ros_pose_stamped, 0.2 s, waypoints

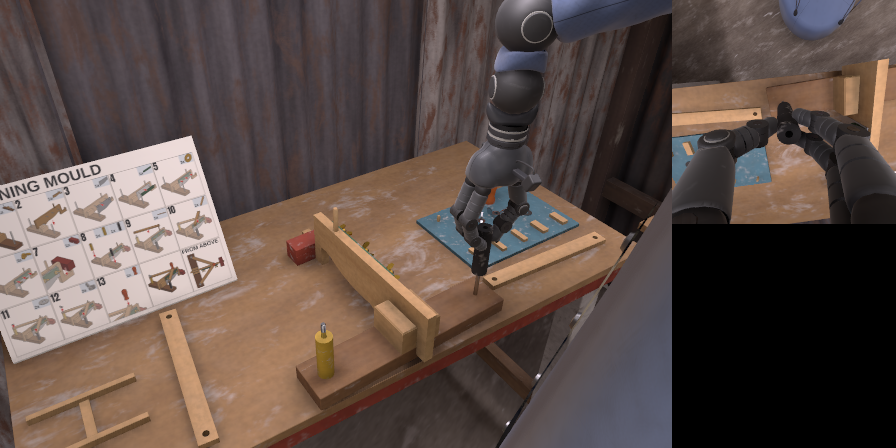R 561 -408 989, 0 6 -100, 25 97 6, 14, tips 0 -18 176, 15 19 178, -15 17 177. Base. Camera 58 247 1593, 67 -45 -59, -58 -82 -3
pose: {position: {x: 0.5610, y: -0.4081, z: 0.9894}, orientation: {x: -0.128, y: -0.991, z: -0.029, w: 0.006}}
gripper: {position: 0.0135}
thumb: {thumb_x: 0.0000, thumb_y: -0.0176, thumb_z: 0.1755}
index: {index_x: 0.0152, index_y: 0.0194, index_z: 0.1776}
middle: {middle_x: -0.0152, middle_y: 0.0175, middle_z: 0.1773}
base: {forward: 0.0000, left: 0.0000, turn_left: 0.000}

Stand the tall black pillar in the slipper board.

pose: {position: {x: 0.5603, y: -0.4090, z: 0.9607}, orientation: {x: -0.129, y: -0.991, z: -0.030, w: 0.004}}
gripper: {position: 0.0006}
thumb: {thumb_x: 0.0000, thumb_y: 0.0046, thumb_z: 0.1655}
index: {index_x: 0.0152, index_y: -0.0033, index_z: 0.1678}
middle: {middle_x: -0.0152, middle_y: 0.0001, middle_z: 0.1703}
